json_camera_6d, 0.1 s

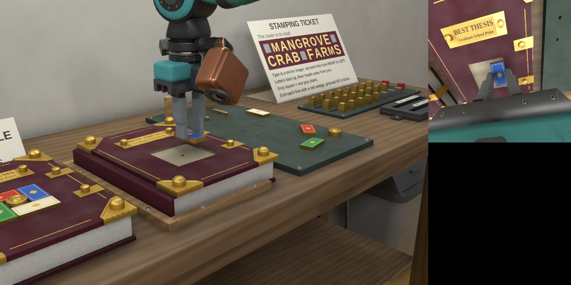R -42 -23 828, 1 95 32, 73 -23 64, 27. Base. Camera 315, -1 -95 -32
{"arm": {"position": [-0.042, -0.023, 0.828], "rotation": [-0.679, -0.231, 0.697, 0.734, -0.226, 0.641], "gripper": 0.027}, "base": [0.000, 0.000, 0.000]}

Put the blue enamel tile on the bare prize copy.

{"arm": {"position": [-0.042, -0.020, 0.828], "rotation": [-0.679, -0.231, 0.697, 0.734, -0.226, 0.640], "gripper": 0.022}, "base": [0.000, 0.000, 0.000]}
